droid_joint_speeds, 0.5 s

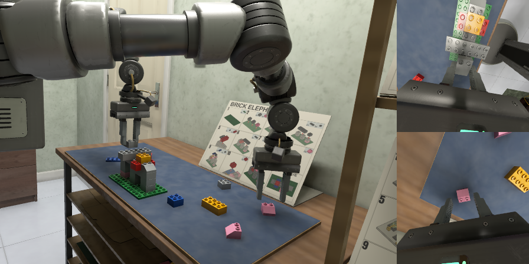R joints 102 31 -125 72 -66 19 82, 617 -360 843, 0 0 -100, -76 65 0, 50. L joints 113 3 -107 118 -66 13 -61, 396 27 918, 0 0 -100, -100 -7 0, 31. Torso joints 666. Base. Camera 44 -755 1127, 61 77 -19, 79 -61 8

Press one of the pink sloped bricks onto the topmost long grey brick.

[-0.08, -0.03, 0.00, -0.06, 0.05, -0.02, -0.02, 0.55, -0.05, 0.00, -0.03, 0.02, 0.01, -0.06, -0.01, 1.00, 0.000, 0.000, 0.000, 0.000]
